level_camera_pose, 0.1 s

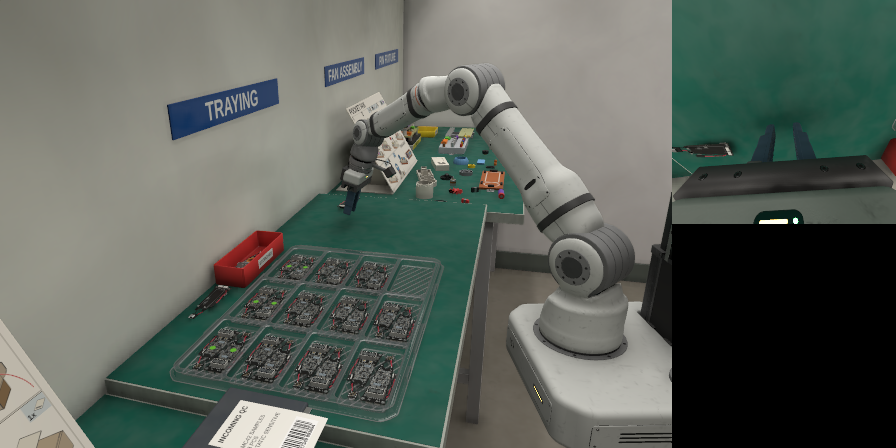R 23 485 1402, -25 97 9, -40 -1 -92, 25. Base. Camera 1410, -1 35 94, 100 3 0
R506621600475597509460499408025 B500500500

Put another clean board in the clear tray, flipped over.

R504621617473595512458499409025
